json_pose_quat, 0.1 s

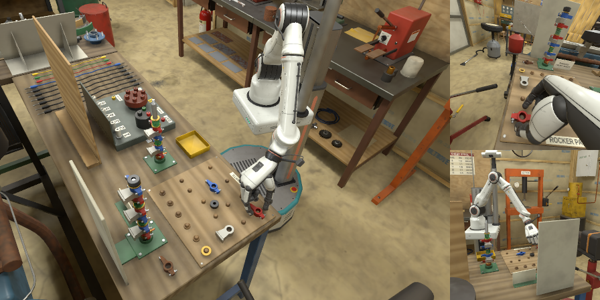R 341 565 32, -1 39 -92, 100 3 0, 23, tips 21 35 176, 22 97 178, 9 62 105, -14 57 94, -30 55 84. Base. Camera 755 1105 983, -30 -64 -71, -93 35 8
{"arm": {"position": [0.341, 0.565, 0.032], "rotation": [0.142, -0.683, -0.704, -0.136], "gripper": 0.023, "thumb": [0.021, 0.035, 0.176], "index": [0.022, 0.097, 0.178], "middle": [0.009, 0.062, 0.105], "ring": [-0.014, 0.057, 0.094], "little": [-0.030, 0.055, 0.084]}, "base": [0.000, 0.000, 0.000]}

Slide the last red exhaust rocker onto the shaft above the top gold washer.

{"arm": {"position": [0.341, 0.565, 0.023], "rotation": [0.142, -0.683, -0.703, -0.137], "index": [0.022, 0.098, 0.178], "middle": [0.009, 0.062, 0.106], "ring": [-0.015, 0.057, 0.094], "little": [-0.029, 0.056, 0.084]}}
